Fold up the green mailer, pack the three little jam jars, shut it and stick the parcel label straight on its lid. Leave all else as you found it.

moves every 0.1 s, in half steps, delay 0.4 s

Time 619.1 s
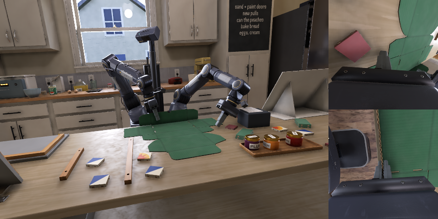C513 R488573499526597502521497402003e416485543 L566577469444582488420443483000e578509549

L461500491
R501502502500500500500 L463500495
R502518504498500508500 L475500496
R505530504497500515500 L488494500
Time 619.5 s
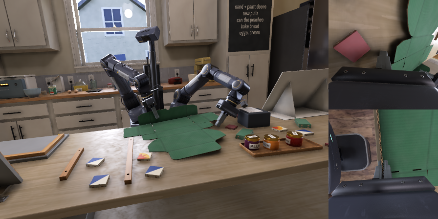C513 R487569499533594503521496402003e413485545 L565577469444582488420443483000e578509549

R504524503498498513500 L483480498
L470462496
L458452493
L452456492499500498500
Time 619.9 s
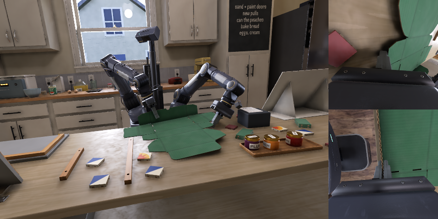C513 R487569499533594503520496402003e414485545 L559578468444582488420443483000e575508548

L451468490503500489500
L450480488505500477500
L448492487508500468500
L449502489508498464500
